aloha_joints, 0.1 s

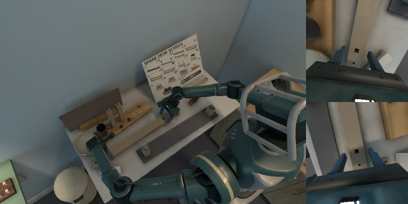R joints 60 5 -79 65 -109 67 144, 488 80 52, -1 35 -94, 100 2 0, 66. L joints 64 62 -86 63 -82 67 88, 477 472 51, 1 -17 -98, -100 -3 0, 66. Torso joints 488. Base. Camera 38 472 1220, 42 -29 -86, -56 -83 0
[1.114, 1.076, -1.496, 1.093, -1.424, 1.176, 1.542, 0.60, 1.043, 0.086, -1.382, 1.130, -1.898, 1.172, 2.517, 0.60, 0.488, 0.000, 0.000, 0.000]

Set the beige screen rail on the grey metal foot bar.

[1.080, 1.037, -1.498, 1.042, -1.419, 1.142, 1.522, 0.60, 1.017, 0.047, -1.394, 1.059, -1.912, 1.133, 2.497, 0.60, 0.488, 0.000, 0.000, 0.000]
